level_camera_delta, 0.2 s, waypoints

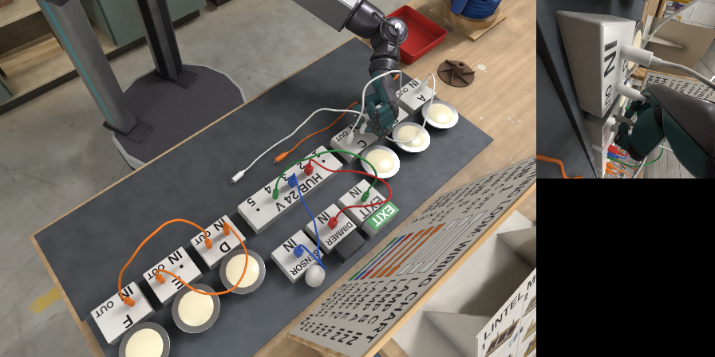R 224 707 524, -70 46 -55, 63 3 -77, 0, tips 18 35 106, 19 56 102, 7 32 71, -8 29 66, -17 29 62. Base. Camera 769, 1 87 49, 100 -1 0

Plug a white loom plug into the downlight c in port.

R499502499500500500500t501514491i504486490m500500500r499500497l502501502 B500500500
